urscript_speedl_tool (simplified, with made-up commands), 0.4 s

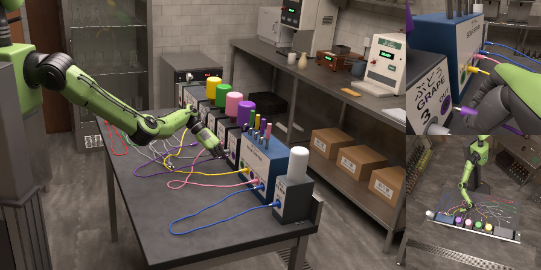R 108 768 1444, 50 86 14, 37 -6 -93, 4, tips 16 33 124, 16 59 126, 7 45 63, -10 43 55. Base. Camera 845, 2 42 91, 100 -4 0

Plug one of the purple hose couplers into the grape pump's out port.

speedl(in_tool([0.032, 0.000, 0.015, 0.04, 0.00, 0.03]), a=5)
rq_move(255)
set_thumb([0.000, 0.000, 0.000])
set_index([0.000, 0.000, 0.000])
set_middle([0.000, 0.000, 0.000])
set_ring([0.000, 0.000, 0.000])
set_base([0.000, 0.000, 0.000])
